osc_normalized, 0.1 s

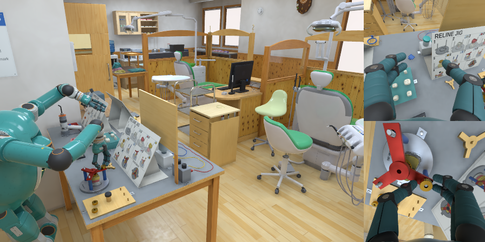R 459 -147 98, 1 0 -100, 65 76 1, 30, tips 0 -23 146, 12 25 147, -12 23 147. L 484 215 314, 82 -5 -57, -3 -100 5, 73, tips 0 46 145, 12 -45 147, -12 -44 147. Base. Camera 549 -1422 801, 26 90 -35, 96 -28 -1

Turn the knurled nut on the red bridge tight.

[0.011, -0.005, 0.000, 0.000, 0.000, 0.000, 0.53, 0.000, 0.000, 0.000, 0.000, 0.000, 0.000, 0.000, 0.000, 0.000, 0.000, 0.000, 0.000, 0.000, 0.000, 0.000, -0.17, 0.000, 0.000, 0.000, 0.000, 0.000, 0.000, 0.000, 0.000, 0.000, 0.000, 0.000, 0.000]
